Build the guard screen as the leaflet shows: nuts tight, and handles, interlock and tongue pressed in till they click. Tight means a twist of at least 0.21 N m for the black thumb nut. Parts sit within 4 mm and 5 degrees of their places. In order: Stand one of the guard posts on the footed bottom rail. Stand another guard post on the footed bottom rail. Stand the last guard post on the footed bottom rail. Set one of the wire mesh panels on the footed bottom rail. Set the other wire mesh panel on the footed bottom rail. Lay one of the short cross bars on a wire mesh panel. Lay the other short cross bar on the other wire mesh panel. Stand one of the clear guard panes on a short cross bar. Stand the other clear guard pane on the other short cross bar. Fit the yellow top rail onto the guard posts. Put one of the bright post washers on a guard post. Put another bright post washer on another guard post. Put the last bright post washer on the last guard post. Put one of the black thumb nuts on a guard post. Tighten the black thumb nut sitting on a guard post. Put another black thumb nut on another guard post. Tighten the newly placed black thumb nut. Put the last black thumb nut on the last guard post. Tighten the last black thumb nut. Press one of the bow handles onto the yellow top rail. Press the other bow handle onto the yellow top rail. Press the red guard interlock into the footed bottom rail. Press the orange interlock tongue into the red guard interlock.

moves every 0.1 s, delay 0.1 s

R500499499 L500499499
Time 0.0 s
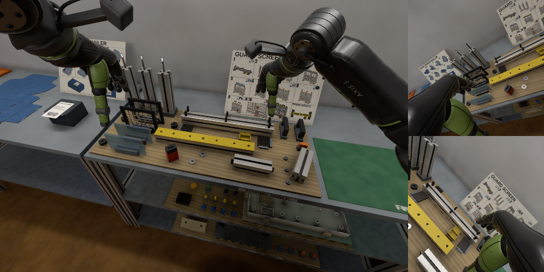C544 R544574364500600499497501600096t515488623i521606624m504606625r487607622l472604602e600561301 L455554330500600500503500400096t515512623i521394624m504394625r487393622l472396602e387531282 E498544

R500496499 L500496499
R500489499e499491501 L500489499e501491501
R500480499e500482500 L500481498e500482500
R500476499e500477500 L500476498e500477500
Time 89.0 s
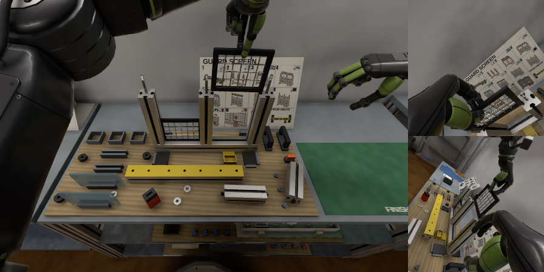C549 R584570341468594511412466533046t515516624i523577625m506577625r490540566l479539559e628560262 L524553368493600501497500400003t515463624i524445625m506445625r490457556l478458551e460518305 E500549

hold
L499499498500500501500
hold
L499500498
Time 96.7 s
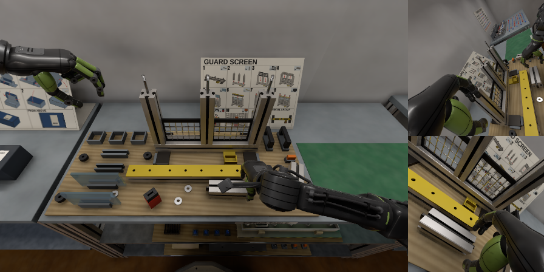C549 R533634317500600500504500600057t515511624i523583625m506583625r490540566l479539559e607596275 L429568340528595513416530455040t515481624i524426625m507425625r490460566l479461560e370554261 E500549

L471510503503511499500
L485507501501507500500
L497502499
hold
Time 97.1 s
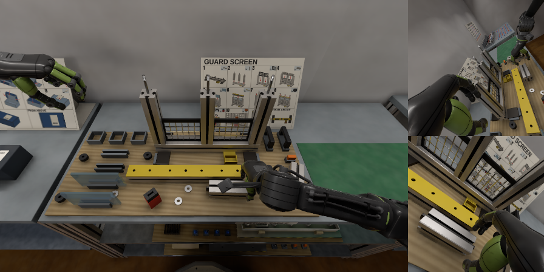C549 R534634317500600500504500600057t515511624i523583625m506583625r490540566l479539559e607596275 L419571341532594512412534468040t515481624i524426625m507425625r490460566l479461560e371556261 E500549

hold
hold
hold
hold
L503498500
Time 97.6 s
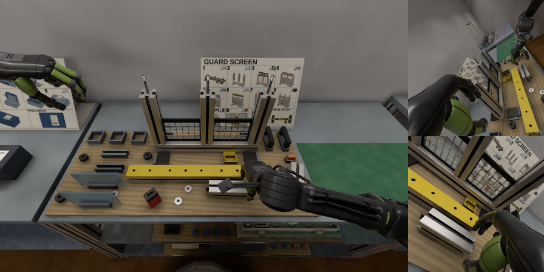C549 R533634317500600500504500600057t515511624i523583625m506583625r490540566l479539559e607596275 L419572341531594511411533468040t515481624i524426625m507425625r490460566l479461560e370556261 E500549

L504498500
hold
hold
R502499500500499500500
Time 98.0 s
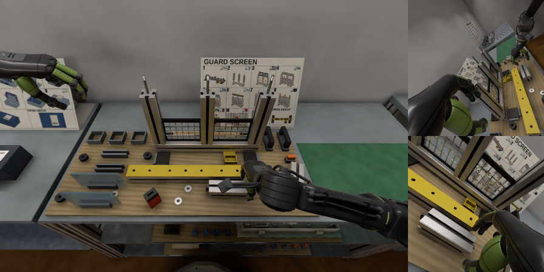C549 R533634317500600500504500600057t515511624i523583625m506583625r490540566l479539559e607596275 L419571341531594511411533468040t515481624i524426625m507425625r490460566l479461560e371556262 E500549

R510498502500493500500
R520496504500486500500
R525495504500483500500
R525495504501482501500
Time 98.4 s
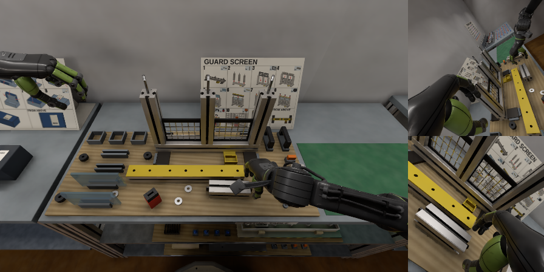C549 R540633318501600499487501599057t515511624i523583625m506583625r490540566l479539559e617588270 L419571341531594511411533468040t515481624i524426625m507425625r490460566l479461560e371556262 E500549

R524495505501482501500
R524495505500483500500
R524495505500483500500
R523495505500482501500
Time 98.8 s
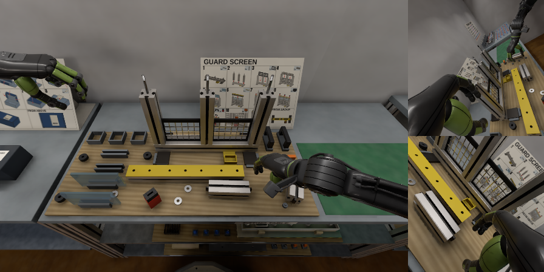C549 R549631320501600499464501593057t515511624i523583625m506583625r490540566l479539559e624578263 L419571341531594511411533468040t515481624i524426625m507425625r490460566l479461560e370556262 E500549

R524495504500482501500
R524496504500483500500
R524496505500483500500
R524495505500483500500
